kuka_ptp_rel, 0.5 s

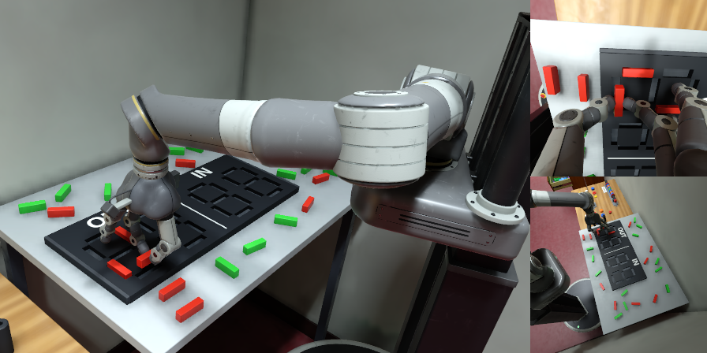R joints -83 80 -77 111 60 87 -31, 510 239 861, 2 -1 -100, 94 -35 2, 10, tips 0 -17 176, 30 95 177, 0 17 178, -30 97 176. Torso joints 796. Camera 154 883 1439, 20 -86 -48, -95 -28 11

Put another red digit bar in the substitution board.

PTP_REL {A1 -0.24, A2 0.28, A3 0.47, A4 -0.59, A5 0.51, A6 -0.33, A7 0.49}
GRIP(0.0)
SET_torso({t1 0.9})
